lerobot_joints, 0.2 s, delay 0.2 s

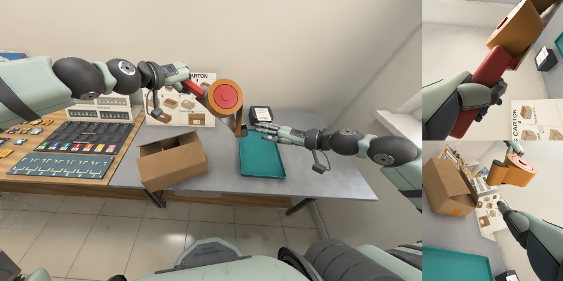R joints 126 97 72 128 44 -16 -91, 425 -267 201, 29 30 -91, 64 65 42, 24, tips 46 87 63, 22 118 84, 3 129 86, -15 122 82. L joints 143 31 53 102 11 -1 -81, 580 14 371, 67 -18 -72, -23 87 -43, 0, tips 43 -52 85, 16 -33 98, 4 -22 68, -6 -19 66. Torso joints 651. Base. Head -7 49. Camera 131 -11 601, 65 -8 -76, -13 -99 0
{"right_j1.pos": 125.9, "right_j2.pos": 97.4, "right_j3.pos": 71.7, "right_j4.pos": 128.2, "right_j5.pos": 43.9, "right_j6.pos": -16.5, "right_j7.pos": -90.8, "right_grip.pos": 29, "right_thumb_x.pos": 46.2, "right_thumb_y.pos": 87.1, "right_thumb_z.pos": 62.7, "right_index_x.pos": 22.1, "right_index_y.pos": 118.1, "right_index_z.pos": 84.5, "right_middle_x.pos": 3.4, "right_middle_y.pos": 128.7, "right_middle_z.pos": 85.9, "right_ring_x.pos": -14.6, "right_ring_y.pos": 122.0, "right_ring_z.pos": 81.9, "left_j1.pos": 143.1, "left_j2.pos": 31.4, "left_j3.pos": 53.1, "left_j4.pos": 101.8, "left_j5.pos": 10.9, "left_j6.pos": -1.1, "left_j7.pos": -81.2, "left_grip.pos": 0, "left_thumb_x.pos": 42.6, "left_thumb_y.pos": -51.9, "left_thumb_z.pos": 85.5, "left_index_x.pos": 16.2, "left_index_y.pos": -33.4, "left_index_z.pos": 98.1, "left_middle_x.pos": 4.4, "left_middle_y.pos": -21.7, "left_middle_z.pos": 67.5, "left_ring_x.pos": -5.9, "left_ring_y.pos": -19.1, "left_ring_z.pos": 65.8, "t1.pos": 651.2, "forward.pos": 0.0, "left.pos": 0.0, "turn_left.pos": 0.0, "pan.pos": -7.3, "tilt.pos": 49.0}

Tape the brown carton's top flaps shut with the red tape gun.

{"right_j1.pos": 125.8, "right_j2.pos": 97.2, "right_j3.pos": 72.9, "right_j4.pos": 128.2, "right_j5.pos": 44.5, "right_j6.pos": -16.9, "right_j7.pos": -90.1, "right_grip.pos": 30, "right_thumb_x.pos": 46.0, "right_thumb_y.pos": 87.1, "right_thumb_z.pos": 62.7, "right_index_x.pos": 22.1, "right_index_y.pos": 120.2, "right_index_z.pos": 81.5, "right_middle_x.pos": 3.4, "right_middle_y.pos": 129.0, "right_middle_z.pos": 86.2, "right_ring_x.pos": -14.4, "right_ring_y.pos": 122.1, "right_ring_z.pos": 81.8, "left_j1.pos": 143.3, "left_j2.pos": 31.7, "left_j3.pos": 53.5, "left_j4.pos": 101.3, "left_j5.pos": 11.1, "left_j6.pos": -2.0, "left_j7.pos": -80.5, "left_grip.pos": 1, "left_thumb_x.pos": 40.9, "left_thumb_y.pos": -62.1, "left_thumb_z.pos": 77.7, "left_index_x.pos": 16.7, "left_index_y.pos": -31.9, "left_index_z.pos": 97.3, "left_middle_x.pos": 4.7, "left_middle_y.pos": -20.8, "left_middle_z.pos": 61.7, "left_ring_x.pos": -5.9, "left_ring_y.pos": -19.3, "left_ring_z.pos": 62.0, "t1.pos": 608.0, "forward.pos": -0.2, "left.pos": 0.0, "turn_left.pos": 0.0, "pan.pos": -7.4, "tilt.pos": 49.0}
